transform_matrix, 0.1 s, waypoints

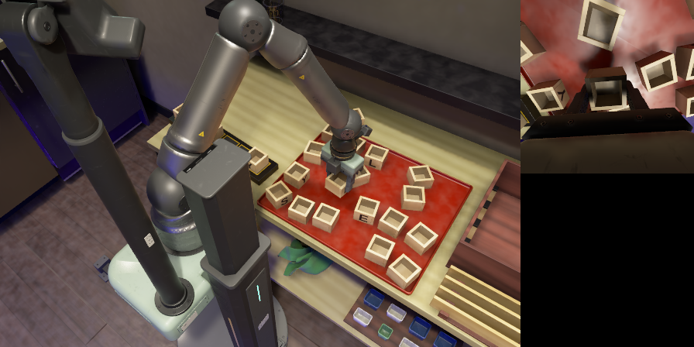R -172 -389 859, 0 0 -100, -99 13 0, 57. Base. Camera -509 296 1795, 44 -47 -76, -78 -62 -7
matrix: -0.131 -0.991 -0.004 -0.172 -0.991 0.131 -0.004 -0.389 0.004 0.004 -1.000 0.859; gripper: 0.057
base: 0.000 0.000 0.000

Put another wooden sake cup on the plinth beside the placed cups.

matrix: -0.208 -0.978 -0.008 -0.150 -0.978 0.208 0.003 -0.387 -0.001 0.008 -1.000 0.873; gripper: 0.047
